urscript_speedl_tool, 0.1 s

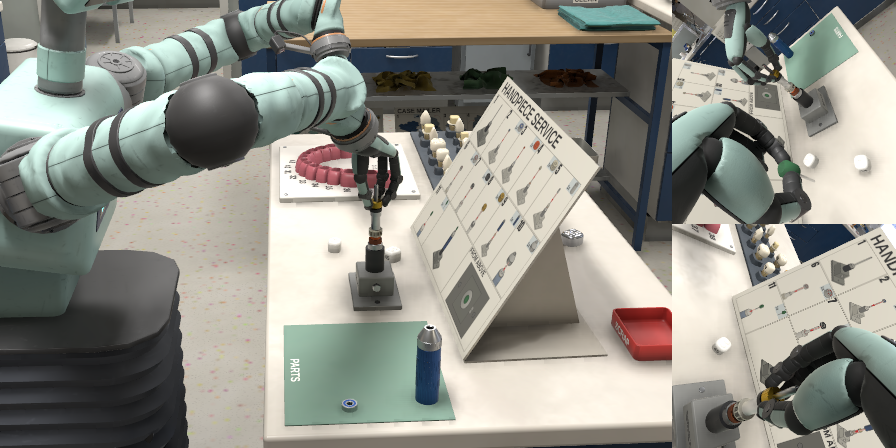R 54 494 1204, 0 100 -1, 73 0 69, 10, tips 13 28 105, 20 50 105, 5 52 105. L 1 457 1412, 0 100 0, -40 0 92, 3, tips 15 -27 90, 16 -48 92, 5 -38 54. Base. Camera 642, 0 40 91, 100 0 0

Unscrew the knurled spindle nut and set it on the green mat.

speedl(in_tool([0.002, 0.004, 0.003, 0.03, 0.01, 0.94]), a=5) # right
rq_move(255) # right
set_thumb([0.015, -0.060, 0.015]) # right
set_index([-0.003, 0.024, 0.006]) # right
set_middle([0.000, 0.026, 0.006]) # right
speedl(in_tool([0.000, 0.000, 0.000, 0.00, 0.00, 0.00]), a=5) # left
rq_move(255) # left
set_thumb([0.000, 0.000, 0.000]) # left
set_index([0.000, 0.000, 0.000]) # left
set_middle([0.000, 0.000, 0.000]) # left
set_base([0.000, 0.000, 0.00])
